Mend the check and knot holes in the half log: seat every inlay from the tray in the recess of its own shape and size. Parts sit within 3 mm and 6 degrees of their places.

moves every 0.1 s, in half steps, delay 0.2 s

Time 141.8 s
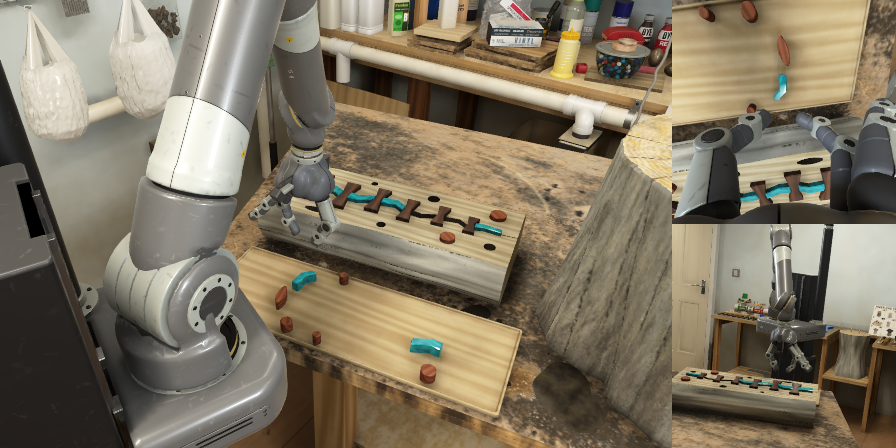C535 R484669479495600504417494556033t500470676i530616665m500527678r470623659e481524414

R499548497i500505496
R500528500i500505496
R500512500i500503497
R500504500
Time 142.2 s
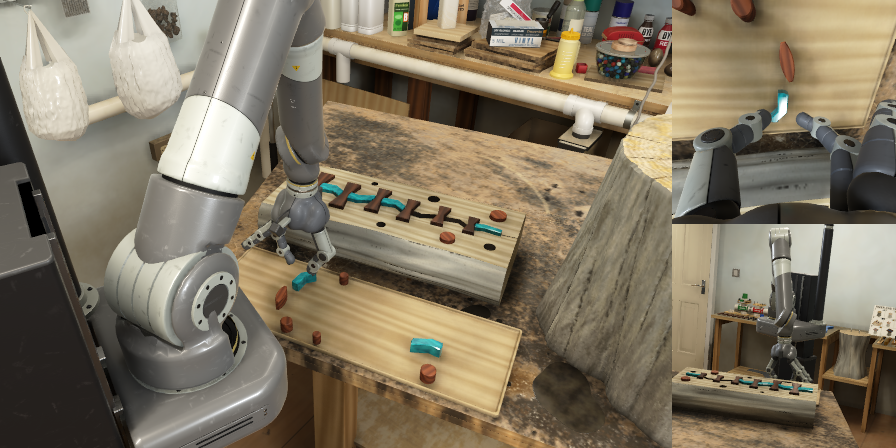C535 R482685477495600503415494552033t500470676i530622660m500527678r470623659e484532424

Ri500502498
hold
R500502500t500504500m500496500r500502498
R501514498t500505500
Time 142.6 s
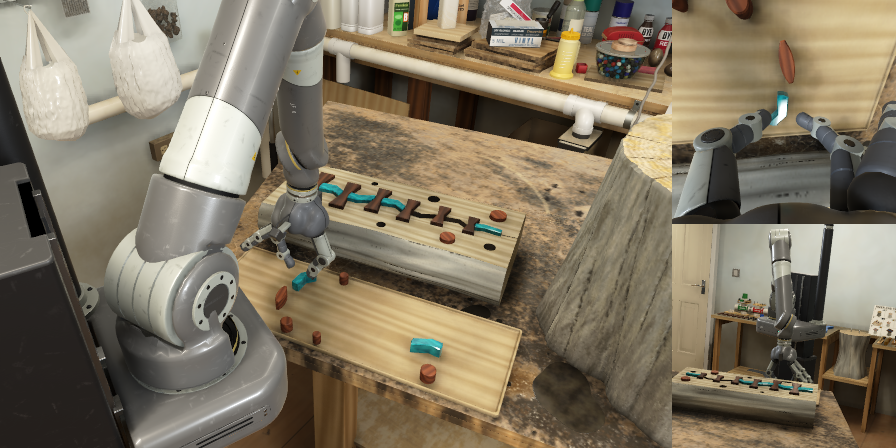C535 R482686477495600503415494552033t500470676i530624657m500527678r470623659e484532425

R501528498m500496500
R500530500t500505500m500496500
R499522502t500505500m500496500
R498512499t500505500m500496500
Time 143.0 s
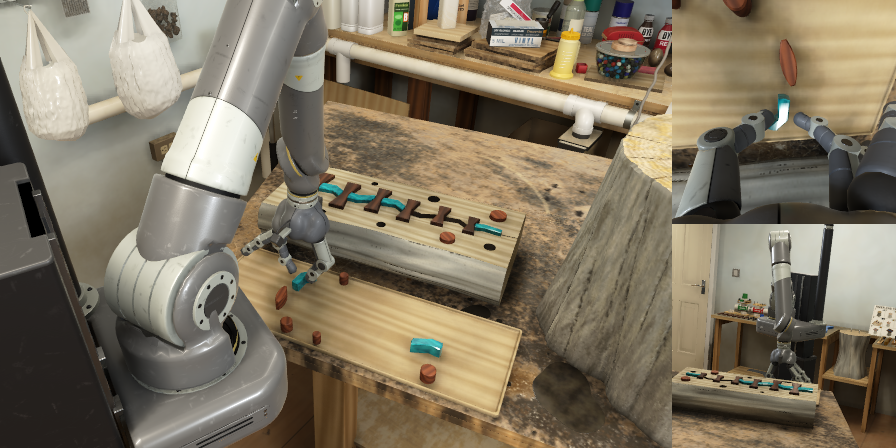C535 R483691477495600503415494552025t500475676i530625657m500523678r470622660e485535428

Rt500505500m500496500
Rt500505500m500496500
R502496501t500505500m500496500
R502480501t500502500m500499500
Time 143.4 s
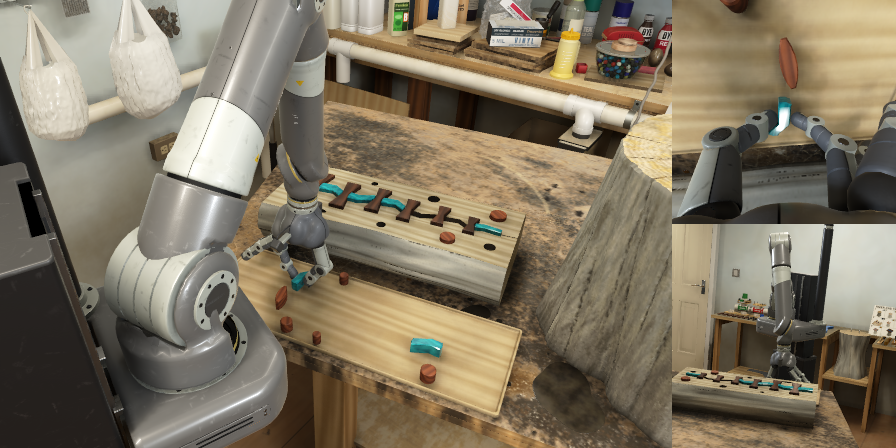C535 R482693477495600503415494552016t500480676i530625657m500519678r470622660e485536429

R500458500t500503499i500499501m500495498r500502498
R501426498t500506497i500493506m500489495r500499501
R508400501500504500500t500508496m500485494r500495504e478446433
R532394508500514500500t500508496i500493506r500492506e480452434
